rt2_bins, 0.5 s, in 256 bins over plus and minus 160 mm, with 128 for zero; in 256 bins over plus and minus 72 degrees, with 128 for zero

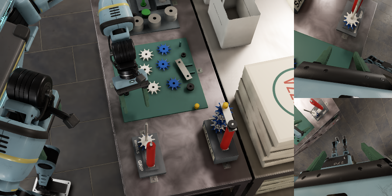R 336 -145 403, 0 1 -100, 0 -100 -1, 110. L 473 167 58, 28 -46 -84, -84 -54 1, 68. Base. Camera 659 -548 1334, -10 51 -86, 98 21 0

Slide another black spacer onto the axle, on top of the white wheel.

0 128 128 128 128 128 128 0 89 185 114 128 128 143 98 128 128 128
